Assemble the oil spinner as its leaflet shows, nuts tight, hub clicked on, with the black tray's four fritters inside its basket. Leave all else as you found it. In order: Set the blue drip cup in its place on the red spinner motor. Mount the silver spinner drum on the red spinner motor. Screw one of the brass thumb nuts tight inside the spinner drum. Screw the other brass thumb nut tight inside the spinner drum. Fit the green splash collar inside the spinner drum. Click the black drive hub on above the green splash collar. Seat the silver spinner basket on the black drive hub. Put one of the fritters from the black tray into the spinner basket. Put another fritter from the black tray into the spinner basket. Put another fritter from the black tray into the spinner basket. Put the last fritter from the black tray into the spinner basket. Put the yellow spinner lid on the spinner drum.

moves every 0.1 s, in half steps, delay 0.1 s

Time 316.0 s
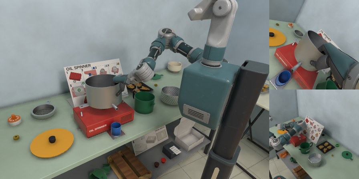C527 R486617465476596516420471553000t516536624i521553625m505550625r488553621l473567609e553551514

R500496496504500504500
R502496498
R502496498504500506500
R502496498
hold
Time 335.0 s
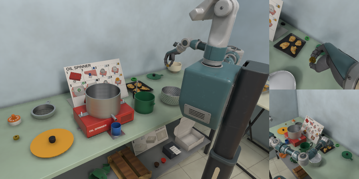C527 R578616589486598489441500581020t515528624i524562626m506563625r490543556l478542551e658573517

B503517501
B504528501
R496496492502500498500 B506538502
B507547502
B508554503
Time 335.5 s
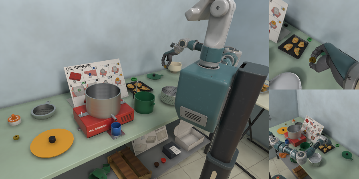C527 R570616582486598489441500580020t515528624i524562626m506563625r490543556l478542551e651573510

B508560503
B509566503
R502498498 B510570503
B511572503
B511573503
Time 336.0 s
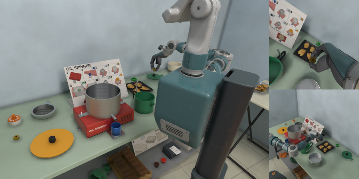C527 R546616560486599490440500580020t515528624i524562626m506563625r490543556l478542551e627573489

B511573503
B510572503
B510569503
B509564503
B508558503
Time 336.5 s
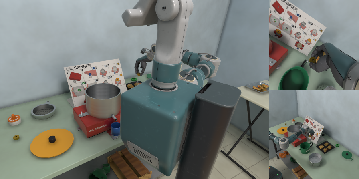C527 R517616534487599490439500579020t515528624i524562626m506563625r490543556l478542551e599573464

B507550503
B506542502
B505534501
B504525501
B503514501
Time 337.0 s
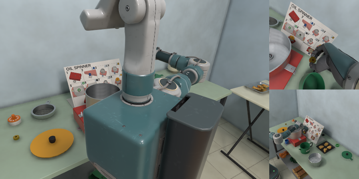C527 R498616517487599489438500579020t515528624i524562626m506563625r490543556l478542551e581573447

hold
hold
hold
hold
hold
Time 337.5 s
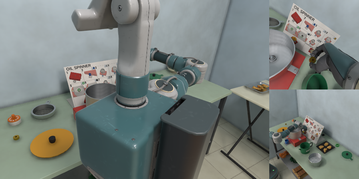C527 R496616515487599489438500579020t515528624i524562626m506563625r490543556l478542551e578573445

hold
hold
hold
R503508486500496500500
R509520472500492500500
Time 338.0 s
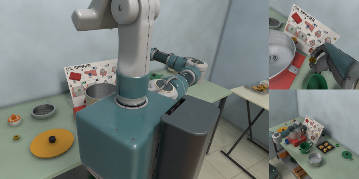C527 R495616514487599489438500579020t515528624i524562626m506563625r490543556l478542551e578573445

R514532459500488500500
R516540455500484502500
R512554455500482502500
R510564464500482500500
R507562476500486500500
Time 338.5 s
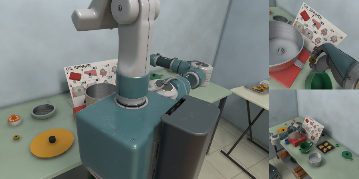C527 R498625506487598488430500571020t515528624i524562626m506563625r490543556l478542551e583575441

R504554490
R502542496
R500528496
R500514496
hold
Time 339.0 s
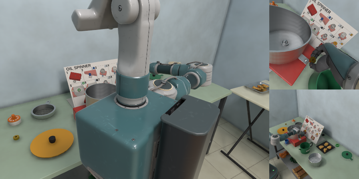C527 R499638503488598487425500567020t515528624i524562626m506563625r490543556l478542551e583575440

hold
hold
R490506490500500498500
R479514485
R477520485
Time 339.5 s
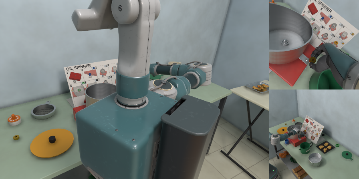C527 R498640502489599487426500567020t515528624i524562626m506563625r490543556l478542551e583575441

R483516489
R492510492
hold
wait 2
Ri498490497m501494498
R500502498
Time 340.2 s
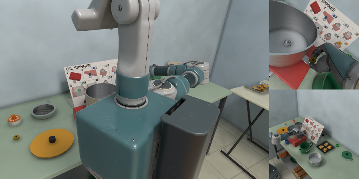C527 R495643501489599487425501567020t515528624i524562626m506563625r490543556l478542551e581574443

R502506498
R502508496
R500510496
R500510496
R500512496
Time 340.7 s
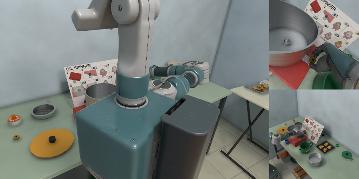C527 R495645501489599487426500567020t515527624i523562626m507563625r490543556l478542551e581574443

R500510496
R500510496
R500510496
R500510496
R500498496
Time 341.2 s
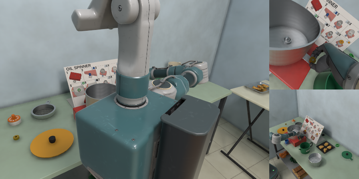C527 R495647501489599487426500567020t515527624i523562626m507563625r490543556l478542551e580574443

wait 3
R500498496
hold
Rt502511497i499493498m500496498
Rt501504499i500498499m500499499
Rt500499500i500501500m500501500
Rt500499500i500501500m500501500
Rt500498500i500502500m500502500
Rt500498500i500502500m500503500
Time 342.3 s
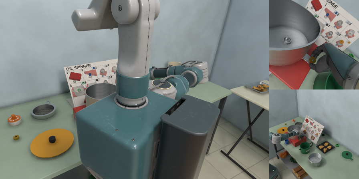C527 R495647501489599487426500567024t515525624i524563626m507564625r490543556l478542551e580574443

Rt500494500i499508500m500507500r500499501l500499501
Rt500490500i500513500m500512500r500499502
Rt500486500i500517500m500516500r500498506l500498505
Rt500488500i501514499m500513500r500499504l500499504
Rt500494500r500497504l501498504
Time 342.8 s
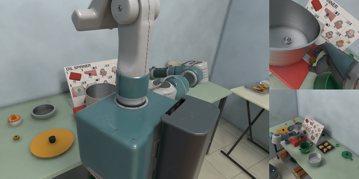C527 R495647501489599487425500567051t515513624i523579626m507579625r490541560l478540554e580574443

Ri500503500r500498503l501499504
Rr500499503
Rr500500502
R500498502m499501500r500500502
R505500532r500501501l500500501
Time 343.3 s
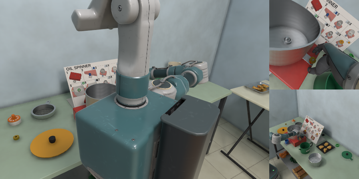C527 R495647501489599487425500567060t514509624i524584626m507584625r490539564l479539559e580574443

R505500562r500501501
R481502565r500501501
R454500544
R456498508
R481496477
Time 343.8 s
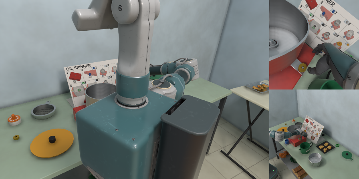C527 R490648514489599487425501567060t514509624i524584626m506585625r490540566l479539560e571573450

R510496462
R520496457t502498500
R504498458t505493501
R482500455t508491501
R474500455t512494501
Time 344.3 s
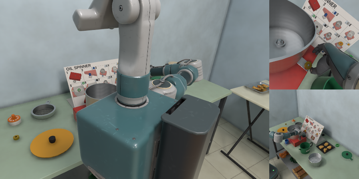C527 R491648506489599488425500567060t506509624i524584626m506585625r490540566l479539560e575574447

R488498464t514501501
R528498501t507504501
R558500538t499503500
R525500563t496503500
R471500561
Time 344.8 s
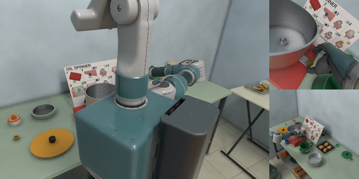C527 R495648507489599487426500567061t518508625i524584626m506585625r490540566l479539560e577574446

R451498528t498501500
R475498487
R506496462
R520496457
R506498456t505494500
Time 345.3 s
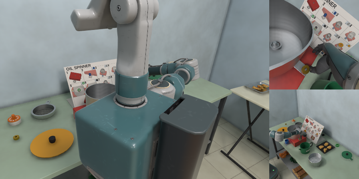C527 R490648510489599488425500567054t510515624i524584626m506585625r490540566l479539560e572574449

R482500455t508492501
R474498455t511494501
R486498465t513500501
R528500499t508504500
R556502538t499503500
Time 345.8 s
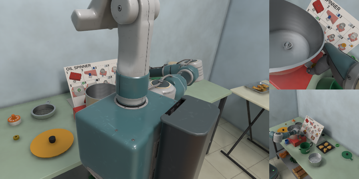C527 R488648501489599487425500566063t518506625i524584626m506585625r490540566l479539560e575574447

R525500563t496503500
R469498563
R451496528
R475498487
R508496462
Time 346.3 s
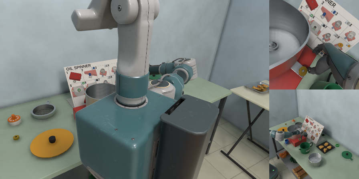C527 R488648513489599487425501566060t515509625i524584626m506585625r490540566l479539560e569574450

R522496457
R506500456t505492500
R484500455t508490501
R474498453t511492501
R486498463t514499501
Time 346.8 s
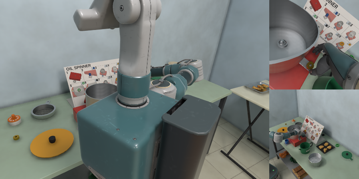C527 R490648504489599487425501567065t509504624i524584626m506585625r490540566l479539560e575574447

R528500499t507503500
R558500538t499503500
R525500563t496503500
R469498563
R451498528
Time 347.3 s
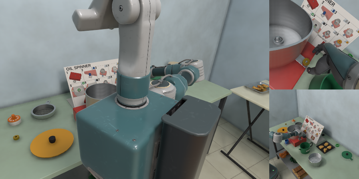C527 R494648510489599487426500567061t516508624i524584626m506585625r490540566l479539560e576573446

R475498487t499501500
R508496462
R520496457t502499500
R506498456t506494501
R482500457t508492501
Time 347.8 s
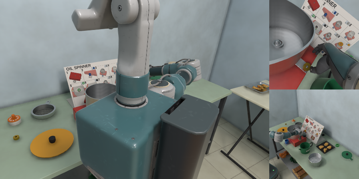C527 R491648508489599488425500567055t508514624i524584626m506585625r490540566l479539560e573574448

R474500455t511495501
R486498465t512501501
R528498499t506504500
R556500538t499503500
R525500563t496503500
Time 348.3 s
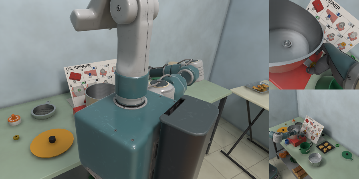C527 R491648503489599487425500567062t519507625i524584626m506585625r490540566l479539560e576573446

R469498561
R451498528
R475498487e490496508
R508496464
R522496457
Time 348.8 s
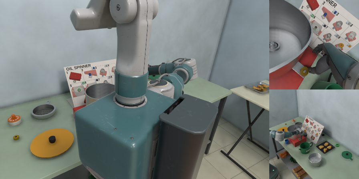C527 R488648511489599487425500567056t512513625i524584626m506585625r490540566l479539560e570574450

R506498456t505492500
R482500455t508490500
R474500455t512492500
R486498463t514499501e510506494
R528498499t507503501e517508487
